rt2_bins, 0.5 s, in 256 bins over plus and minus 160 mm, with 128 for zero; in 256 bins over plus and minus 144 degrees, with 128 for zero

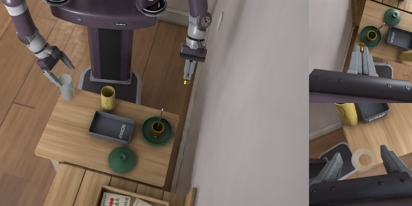R 309 -144 166, 22 54 -82, 93 -38 0, 86. L 352 347 303, 52 -5 -85, -10 -100 -1, 5. Base. Camera 1085 134 1338, -50 7 -86, -4 99 11

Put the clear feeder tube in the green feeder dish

0 120 108 128 128 128 128 22 128 128 128 128 128 128 255 128 128 128
